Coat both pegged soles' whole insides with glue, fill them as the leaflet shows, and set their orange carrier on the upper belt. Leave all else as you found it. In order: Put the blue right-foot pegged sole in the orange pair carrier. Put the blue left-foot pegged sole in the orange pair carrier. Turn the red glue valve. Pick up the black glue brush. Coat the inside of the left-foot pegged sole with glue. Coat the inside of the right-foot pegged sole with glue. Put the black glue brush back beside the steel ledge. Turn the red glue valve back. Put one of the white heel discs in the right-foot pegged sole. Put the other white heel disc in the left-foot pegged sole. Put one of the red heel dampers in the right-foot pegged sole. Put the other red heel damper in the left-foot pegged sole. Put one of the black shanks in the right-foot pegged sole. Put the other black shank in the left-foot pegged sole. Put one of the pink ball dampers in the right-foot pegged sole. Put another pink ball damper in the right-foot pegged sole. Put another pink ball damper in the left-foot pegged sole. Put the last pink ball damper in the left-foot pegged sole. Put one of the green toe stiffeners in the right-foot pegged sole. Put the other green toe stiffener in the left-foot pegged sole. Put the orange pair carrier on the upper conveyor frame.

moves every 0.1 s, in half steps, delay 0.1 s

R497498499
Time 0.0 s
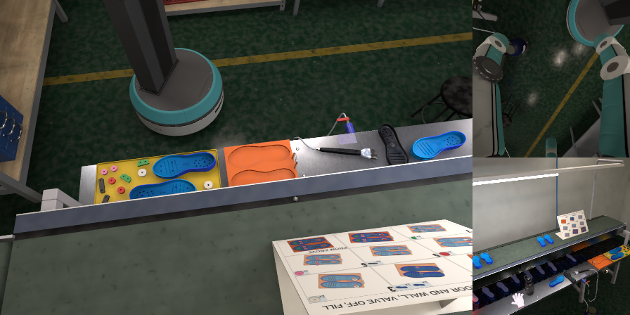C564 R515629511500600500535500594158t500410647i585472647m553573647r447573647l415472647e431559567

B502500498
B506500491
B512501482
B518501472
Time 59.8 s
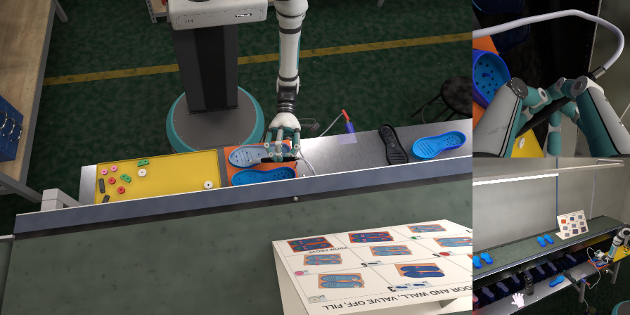C564 R540725359489529405415448494016t500490639i511490641m510516643r494518643l489491641e528608437

R558482518497508473500
R550486509497506477500
R539488505496506482500
R525486511497504488500
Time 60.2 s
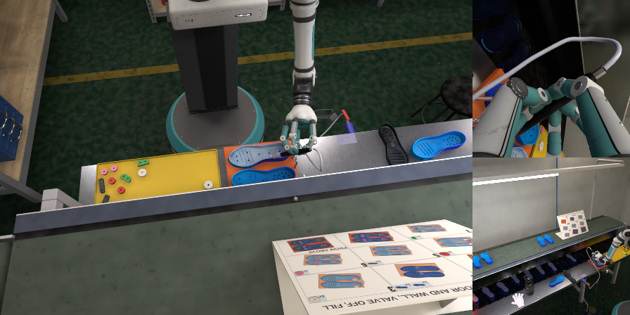C564 R553721363489529405406465500016t500490639i511490641m509516643r493518643l489491641e534607444

R514480518
R493470514500498500500
R475464507501498506500
R476474500
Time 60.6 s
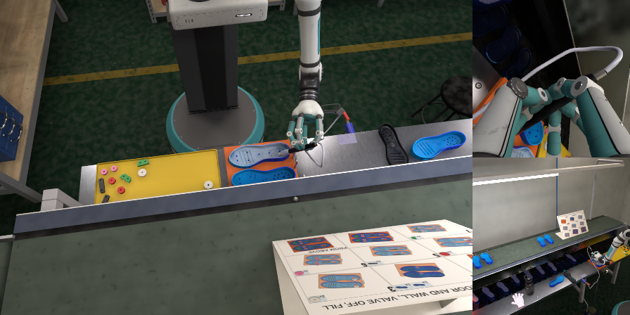C564 R556718366489529405405469501016t500490639i511490641m509517643r493518643l489490641e534604447

hold
hold
R499498503
hold
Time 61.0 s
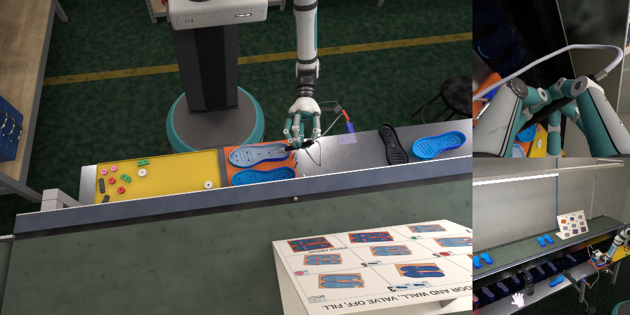C564 R554715365489529405406466501016t500490639i511490641m509517643r493518643l489490641e532601447

hold
R496496502
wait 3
R462500497502494514500
R424504492503490531500
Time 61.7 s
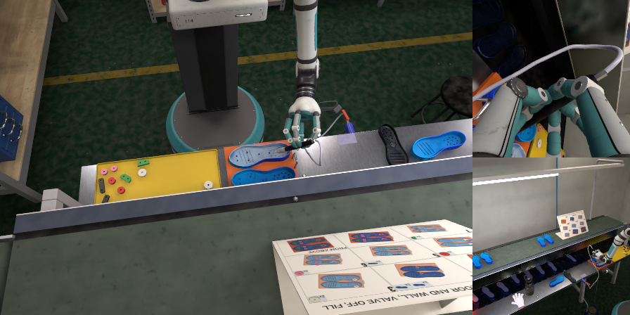C564 R553715365489529405406465500016t500490639i511490641m509517643r493518643l489490641e531600446

R406514489503488538500
R406524491504488535500
R410538494504490535500
R415548496504492533500
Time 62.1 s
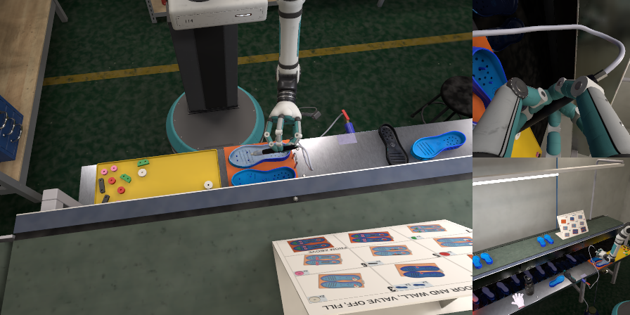C564 R534719363490529405419442491016t500490639i511490641m509517643r493518643l489490641e524602437

R438542499503494521500
R464526503
R479512518
R488506533
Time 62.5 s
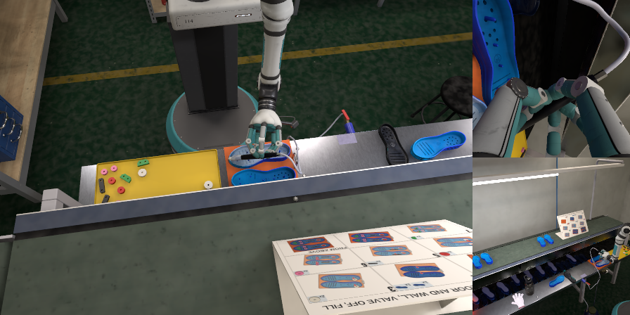C564 R522727362489529405428432487016t500490639i511490641m509517643r493518643l489490641e522607432

R502504540
R513506540
R526502539499504494500
R536494537499506487500
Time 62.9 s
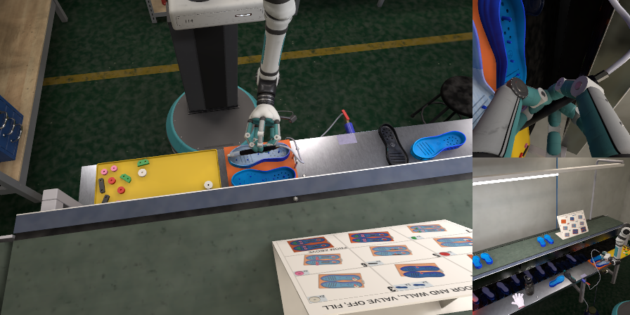C564 R524728370490529405427432487016t500490639i511490641m509516643r493518644l489491642e527608436

R550486528498508481500i490527486m496468478l511518489
R561480515498508475500
R568478501498508470500
R567480493498510470500
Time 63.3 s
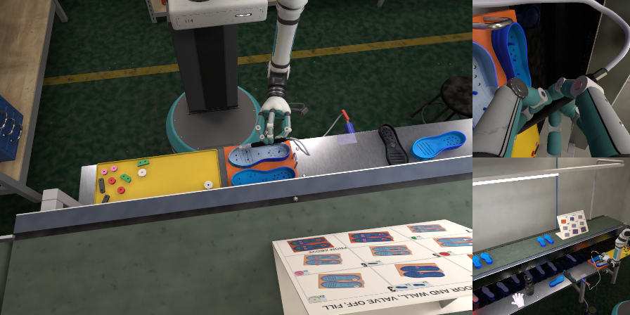C564 R534726375489529405420441491016t500490639i511490641m509516643r493518644l489491642e532606442

R564482501499510472500m496469478
R561482510497508473500
R551486512498506475500l511517490
R539490509498506481500m496469479
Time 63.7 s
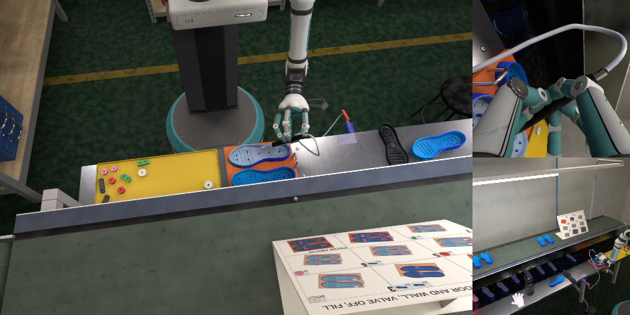C564 R550722375489529405408461498016t500490639i511490641m509516643r493518644l489491642e537605449

R532488499499504487500r498466479
R526488489500504491500
R521488478
R513484470l511517489
